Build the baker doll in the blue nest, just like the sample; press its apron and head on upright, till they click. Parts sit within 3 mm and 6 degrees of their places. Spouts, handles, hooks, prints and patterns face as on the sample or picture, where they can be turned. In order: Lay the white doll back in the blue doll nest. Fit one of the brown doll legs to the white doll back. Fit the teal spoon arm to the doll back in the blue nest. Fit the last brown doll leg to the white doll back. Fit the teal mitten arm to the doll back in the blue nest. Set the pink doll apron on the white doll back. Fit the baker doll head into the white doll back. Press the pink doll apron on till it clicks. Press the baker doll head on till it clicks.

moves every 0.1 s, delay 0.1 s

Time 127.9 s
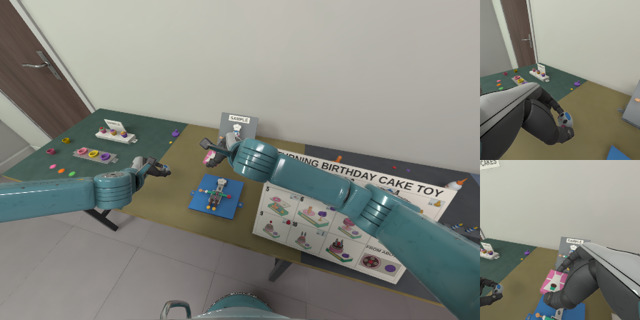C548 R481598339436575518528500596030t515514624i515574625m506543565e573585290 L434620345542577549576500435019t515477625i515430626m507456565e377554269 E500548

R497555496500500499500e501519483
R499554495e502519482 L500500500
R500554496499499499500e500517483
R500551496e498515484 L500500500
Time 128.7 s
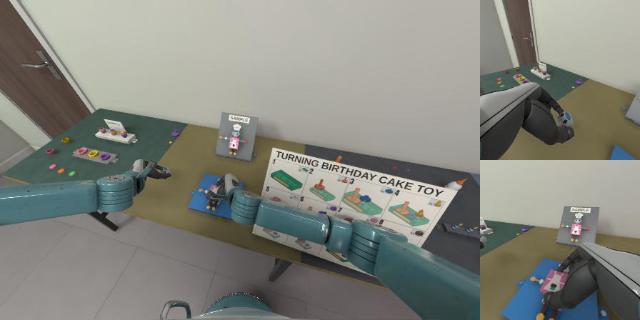C548 R479638336437576517527500596030t515514624i515574625m506543565e571599277 L433622345542577549576500436019t515477625i515430626m507456565e378556269 E500548

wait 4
R500500500
hold
hold
R501503501500499501500
R501506501
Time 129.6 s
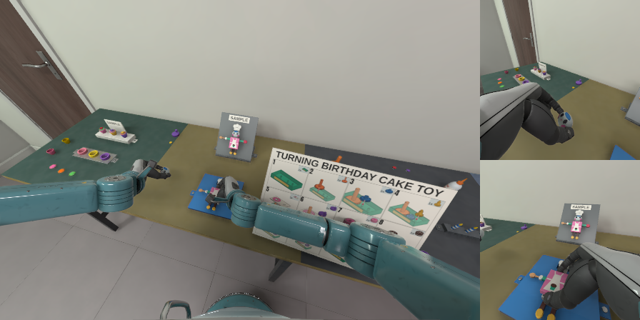C548 R479641335438577517527500596030t515514624i515574625m506543565e570600276 L433622345542577549576500436019t515477625i515430626m507456565e378556269 E500548

R501506500
R499504500
R500503500
R500502500
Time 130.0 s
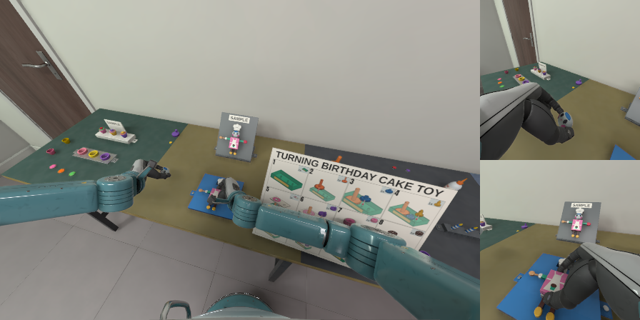C548 R479643336437576516526500597030t515514624i515574625m506543565e570600276 L433622345542577549576500436019t515477625i515430626m507456565e378556269 E500548

R500502500
hold
hold
Lt499494499
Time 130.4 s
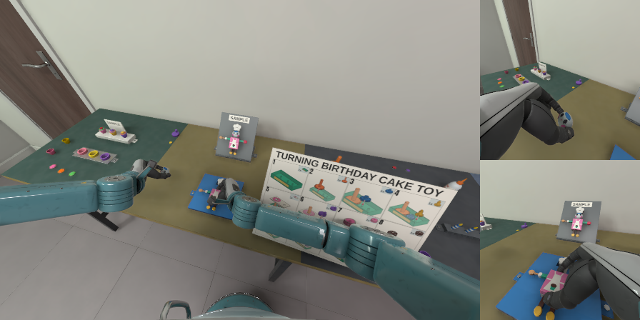C548 R479644336437576516526500597030t515514624i515574625m506543565e570600275 L433622345542577549576500436019t515477625i515430626m507456565e378556269 E500548

hold
hold
hold
Rt500504500i500497500
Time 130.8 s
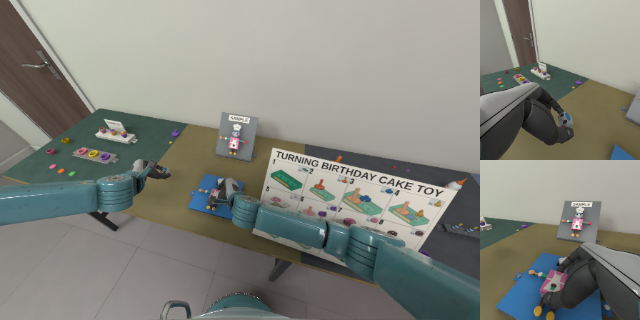C548 R479644336437576516526500597030t515514624i515574625m506543565e570600275 L433622345542577549576500436019t514477625i515430626m507456565e378556269 E500548

Rt499500500i500499500
Rt500499500i500501500
Rt500498500i500501500
Rt500498500i500502500
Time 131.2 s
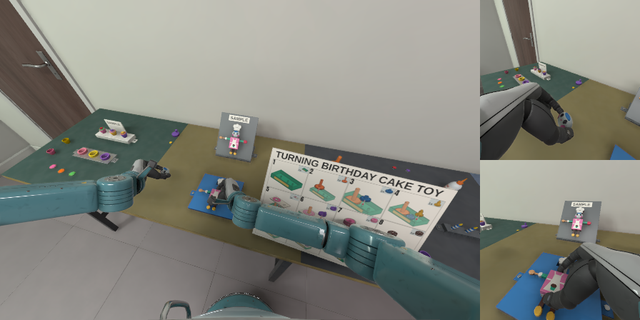C548 R479644336437576516526500597031t515513624i515575625m506543565e570600275 L433622345542577549576500436019t514477625i515430626m507456565e378556269 E500548

Rt500497500i500503500
Rt500494500i500509500m500500503
Rt500496500m500500506
Rt500498500m500500506
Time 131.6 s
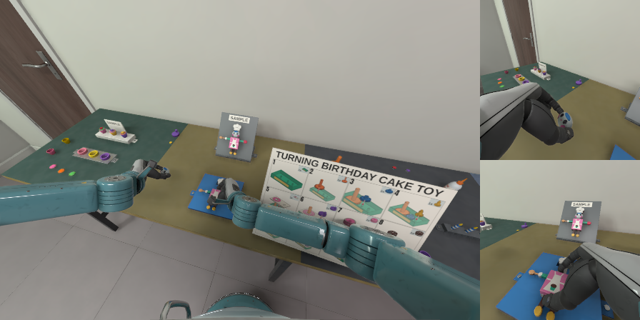C548 R479644336437576516526500597037t515510624i514580626m506543566e570600275 L433622345542577549576500436019t514477625i515430626m507456565e378556269 E500548

Ri501502500m500500506
Lt501493499
Rt500501500
hold
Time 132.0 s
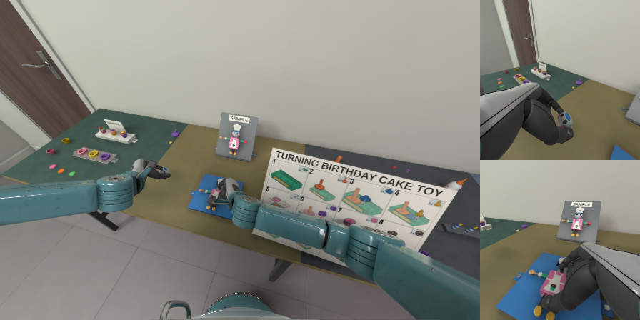C548 R479644336437576516526500597042t515508624i515585626m506543573e570600275 L433622345542577549576500436019t514477625i515430626m507456565e378556269 E500548

hold
R501489500
R501477500e506493507
R502465501500500501500e508490511
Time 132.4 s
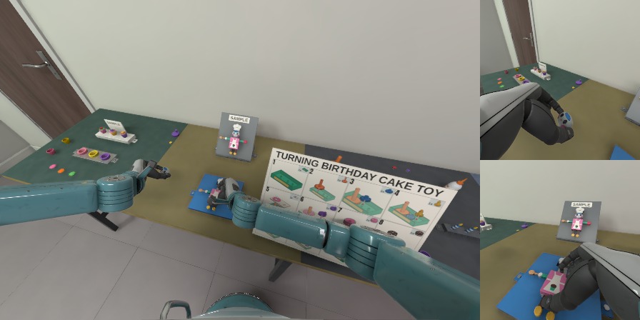C548 R479642335437576516526500597041t515508624i515585626m506543574e570600276 L433622345542577549576500436019t515477625i515430626m507456565e378556269 E500548

R501457501e507488512
R502451501500501501500e506487513
R502447501501501502500e504486515
R502446501e502485515
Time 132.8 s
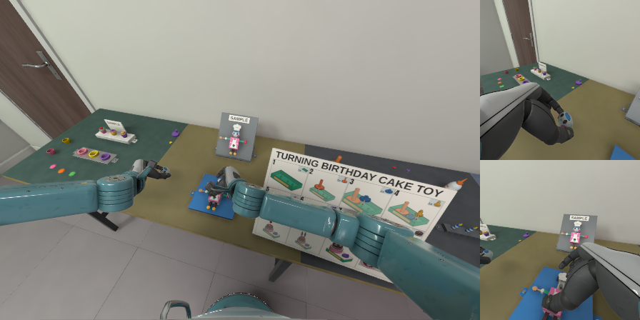C548 R480625336436575517526501596041t515508624i515585626m506543574e573596280 L433622345542577549576500436019t515477625i515430626m507456565e378556269 E500548

R503446501500501501500e500484516
R505446500500501502500e501483515
R510448500501501502500e504482514 L502501500500499501500
R517450500501501502500e510482512 L510502501498497502500
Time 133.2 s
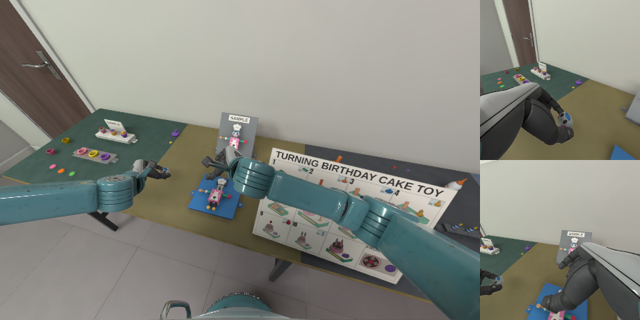C548 R481602336434573518528501596041t515508624i515585626m506543574e574589287 L433622345542577549576500436019t515477625i515430626m507456565e378556269 E500548

R524453500501501502500e515482510 L519504500495496502500
R532459499501501502500e522484505 L529506501493493503500
R538464498501501502500e529486500 L536509501491491505500
R544471498500502503500e536488493 L543510501489490506500
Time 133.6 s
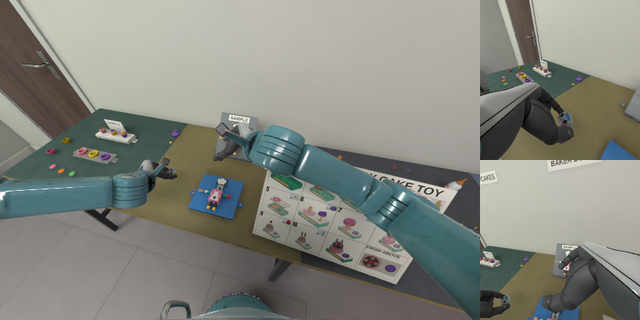C548 R491582336433571521529500596041t515508624i515585626m506543574e580581291 L440624345536581547580498441019t515477625i515430626m507456565e384558277 E500548

R549478498500502503500e542490487 L546510501489490506500
R551484497501501502500e546491480 L548511500489489506500
R552488497501501502500e548491473 L547512500488489506500
R553490497501501502500e549489467 L547512501488489506500t502494499
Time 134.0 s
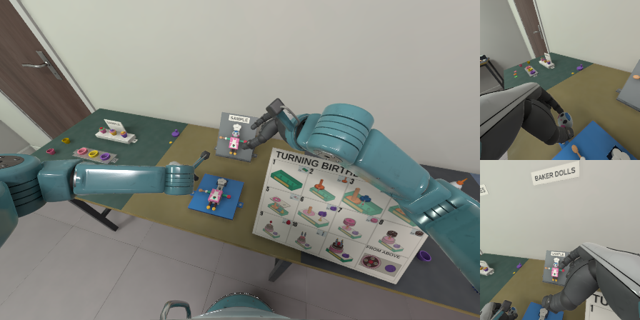C548 R511571335431568523531500595041t515508624i515585626m506543574e597577286 L458628345522590538589497454019t515477625i515430626m507456565e405564293 E500548

R553492496501501502500e548486463 L546513501488489506500
R549492497500501502500e543483462 L540515501489490506500
R544492497500501502500e537481462 L531517501491492505500
R534494498501501502500e528483468 L517518500494494503500
